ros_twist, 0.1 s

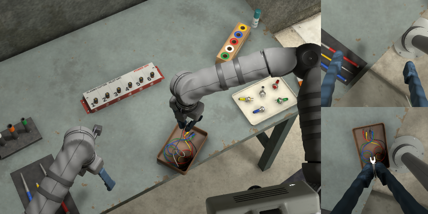R 483 -84 210, 1 -3 -100, -85 -53 1, 5. L 471 255 189, 2 -3 -100, -84 -55 0, 124. Camera -113 305 1624, 43 -21 -88, -45 -89 0

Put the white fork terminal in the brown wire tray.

right_twist: {linear: {x: 0.053, y: -0.054, z: -0.194}, angular: {x: 0.00, y: 0.00, z: 0.00}}
right_gripper: {position: 0.000}
left_twist: {linear: {x: 0.000, y: 0.000, z: 0.000}, angular: {x: 0.00, y: 0.00, z: 0.00}}
left_gripper: {position: 0.124}
